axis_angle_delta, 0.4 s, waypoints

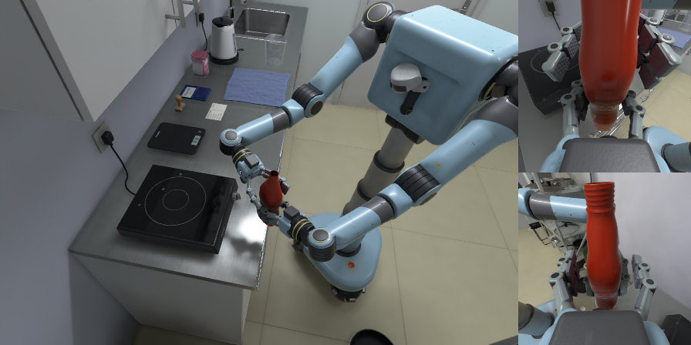R 601 -16 219, -5 98 -22, 100 5 0, 85. L 603 -42 163, 5 -95 -30, -100 -5 -1, 46. Camera 948 358 916, -40 -52 -76, -82 57 5

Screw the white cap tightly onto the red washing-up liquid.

right position: -0.1 -6.2 0.9; rotation: -0.85 -0.46 0.24 2.8; gripper: 8.5
left position: 0.0 0.0 0.2; rotation: -0.74 -0.67 -0.09 0.2; gripper: 3.6
